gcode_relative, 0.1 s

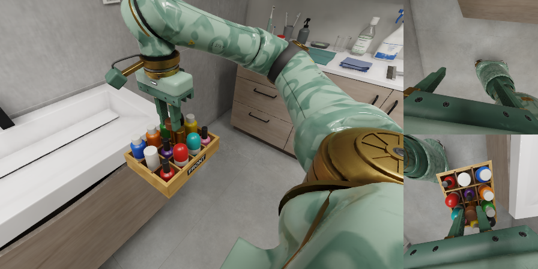R 427 -287 1017, -1 -1 -100, 100 2 -1, 26. L 363 317 997, 0 1 -100, -18 -98 -1, 110. Base. Head -52 42. Camera 160 -67 1284, 46 -58 -67, -78 -62 0

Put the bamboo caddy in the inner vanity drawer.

T1 G91 G1 X0.0 Y0.0 Z0.0 A0.0 B0.0 C0.0 S0.0
M100 (base) 2.5 -0.3 0.6
